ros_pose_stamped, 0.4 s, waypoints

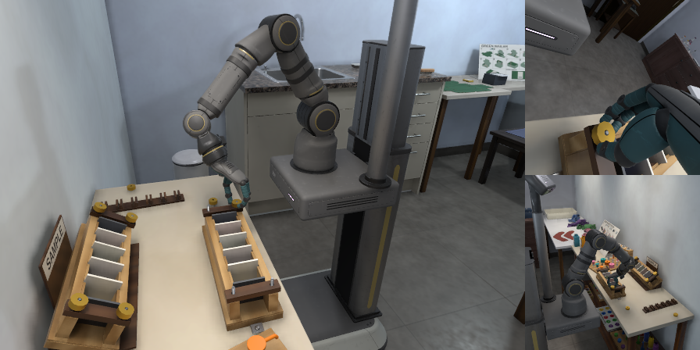R 346 157 88, 1 -1 -100, -64 77 -1, 17, tips 8 24 104, 21 54 105, 5 54 105. Base. Camera 505 902 540, -26 -86 -44, -96 29 1
pose: {position: {x: 0.3464, y: 0.1571, z: 0.0881}, orientation: {x: -0.340, y: 0.940, z: -0.004, w: 0.002}}
gripper: {position: 0.0167}
thumb: {thumb_x: 0.0080, thumb_y: 0.0244, thumb_z: 0.1036}
index: {index_x: 0.0212, index_y: 0.0536, index_z: 0.1052}
middle: {middle_x: 0.0053, middle_y: 0.0539, middle_z: 0.1046}
base: {forward: 0.0000, left: 0.0000, turn_left: 0.000}

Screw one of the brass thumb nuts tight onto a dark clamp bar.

pose: {position: {x: 0.3454, y: 0.1560, z: 0.0887}, orientation: {x: -0.228, y: 0.974, z: 0.000, w: 0.001}}
gripper: {position: 0.0017}
thumb: {thumb_x: 0.0185, thumb_y: 0.0543, thumb_z: 0.0900}
index: {index_x: 0.0171, index_y: 0.0373, index_z: 0.0986}
middle: {middle_x: 0.0040, middle_y: 0.0406, middle_z: 0.0977}
base: {forward: 0.0001, left: 0.0000, turn_left: -0.001}
